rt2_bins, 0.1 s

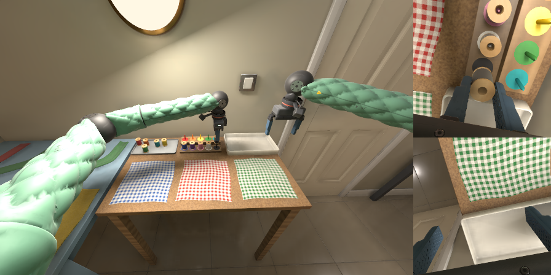R 656 -360 194, 0 0 -100, 0 100 0, 110. L 772 -89 93, 0 0 -100, 100 -1 0, 29. Base. Camera 151 -8 536, 81 -3 -58, -4 -100 0

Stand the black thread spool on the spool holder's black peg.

0 128 128 128 128 128 128 0 128 128 126 128 128 128 203 128 128 128
